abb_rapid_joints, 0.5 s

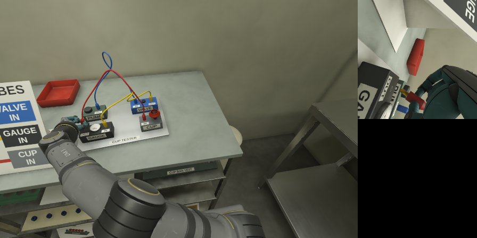R joints -82 47 -41 74 -50 30 29, 519 421 87, 72 -44 -54, 58 81 11, 2, tips 15 28 90, 15 48 91, 6 38 53. Torso joints 435. Base. Head -10 46. Camera 19 146 558, 68 -12 -72, -17 -98 0
MoveAbsJ [-82.4,46.9,-41.1,73.9,-50.3,29.8,29.1], vmax, fine, tool0;
g_MoveTo 2.2;
Set_thumb [14.6,28.1,89.6];
Set_index [15.4,48.1,91.3];
Set_middle [5.5,37.7,53.0];
Set_torso [435.2];
Set_base [0.0,0.0,0.0];
Set_head [-10.1,46.0];

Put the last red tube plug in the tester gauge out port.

MoveAbsJ [-78.9,50.3,-35.7,67.2,-48.5,37.8,16.5], vmax, fine, tool0;
g_MoveTo 0.0;
Set_thumb [18.6,44.1,81.6];
Set_index [18.9,33.2,80.6];
Set_middle [5.5,37.3,53.2];
Set_base [0.1,0.1,0.0];
Set_head [-10.0,45.9];
